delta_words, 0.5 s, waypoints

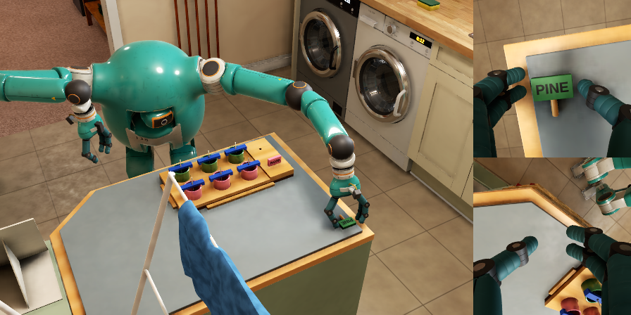R -448 971 1256, 5 100 7, 39 -9 92, 31, tips 0 -25 146, 12 24 147, -12 23 147. L 308 1089 1068, 14 95 -29, -96 6 -27, 58, tips 0 38 145, 12 -37 146, -12 -37 147. Base. Camera 1120, -1 62 78, 100 2 0

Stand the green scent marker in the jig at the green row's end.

R right 0 open 1t500499500i500500500m500500500 L down 3 tipaway 0 close 20t500493500i500500500m500506500 B500500500
